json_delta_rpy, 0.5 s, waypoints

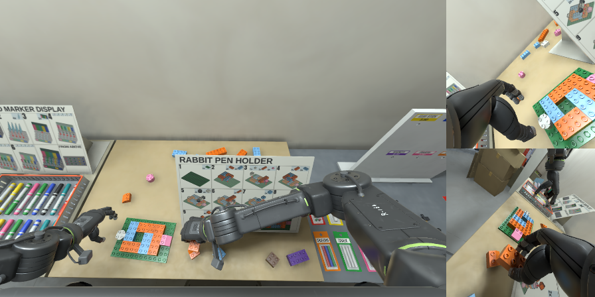R 255 90 74, 0 0 -100, 19 98 -1, 26, tips 13 19 104, 20 57 105, 5 57 105, -9 35 47, -18 35 43. L 280 360 112, 0 0 -100, -100 10 0, 51, tips 12 -7 104, 20 -71 105, 6 -71 105, -8 -34 55, -18 -32 50. Base. Head 0 52. Camera 128 2 703, 62 0 -78, 0 -100 0

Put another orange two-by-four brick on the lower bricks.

{"right": {"position": {"x": 25.9, "y": 135.4, "z": 11.9}, "rotation": {"roll": 0.5, "pitch": -0.5, "yaw": 4.1}, "grip": 0.14, "thumb": {"thumb_x": 2.0, "thumb_y": 22.1, "thumb_z": -7.0}, "index": {"index_x": -1.7, "index_y": -10.0, "index_z": -3.0}, "middle": {"middle_x": 0.0, "middle_y": -11.0, "middle_z": -4.0}, "ring": {"ring_x": -0.4, "ring_y": 0.1, "ring_z": -0.4}, "little": {"little_x": 0.3, "little_y": 0.2, "little_z": 0.1}}, "left": {"position": {"x": 0.2, "y": -0.1, "z": -0.2}, "rotation": {"roll": -0.1, "pitch": -0.1, "yaw": 0.0}, "grip": 0.64, "thumb": {"thumb_x": 0.1, "thumb_y": 0.3, "thumb_z": 0.0}, "index": {"index_x": 0.0, "index_y": 0.2, "index_z": 0.0}, "middle": {"middle_x": 0.2, "middle_y": -0.7, "middle_z": 0.6}, "ring": {"ring_x": 0.0, "ring_y": 0.1, "ring_z": -0.1}, "little": {"little_x": 0.2, "little_y": 0.0, "little_z": 0.1}}, "head": {"pan": 0.2, "tilt": 0.2}}
